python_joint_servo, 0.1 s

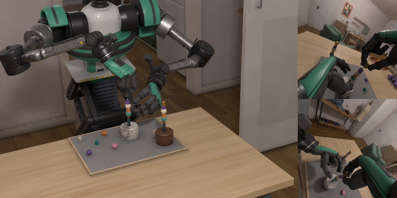R joints 89 46 -68 106 76 -71 19, 536 -78 184, 0 1 -100, 76 65 1, 6, tips 14 35 124, 24 56 126, 6 54 125, -10 42 58, -22 41 52. L joints 52 41 -62 115 19 -35 115, 533 -49 110, 15 -89 -42, -99 -17 1, 31, tips 15 -24 124, 24 -70 125, 6 -70 125, -10 -40 66, -21 -39 60. Torso joints 218. Base. Camera 2057 -626 884, -84 35 -41, 40 91 -4
right.servo_j([1.547, 0.804, -1.180, 1.856, 1.324, -1.233, 0.324])
right.gripper.move(0.006)
right.move_thumb(0.014, 0.035, 0.124)
right.move_index(0.024, 0.056, 0.126)
right.move_middle(0.006, 0.054, 0.125)
right.move_ring(-0.010, 0.042, 0.058)
right.move_little(-0.022, 0.041, 0.052)
left.servo_j([0.906, 0.713, -1.082, 1.999, 0.334, -0.616, 2.002])
left.gripper.move(0.031)
left.move_thumb(0.015, -0.024, 0.124)
left.move_index(0.024, -0.070, 0.125)
left.move_middle(0.006, -0.070, 0.125)
left.move_ring(-0.010, -0.040, 0.066)
left.move_little(-0.021, -0.039, 0.060)
torso.move(0.218)
base.move(0.000, 0.000, 0.000)

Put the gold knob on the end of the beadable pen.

right.servo_j([1.539, 0.803, -1.185, 1.860, 1.315, -1.225, 0.329])
right.gripper.move(0.000)
right.move_thumb(0.015, 0.042, 0.122)
right.move_index(0.023, 0.050, 0.124)
right.move_middle(0.006, 0.053, 0.124)
right.move_little(-0.021, 0.041, 0.053)
left.servo_j([0.913, 0.667, -1.083, 1.982, 0.319, -0.644, 2.002])
left.move_index(0.024, -0.069, 0.125)
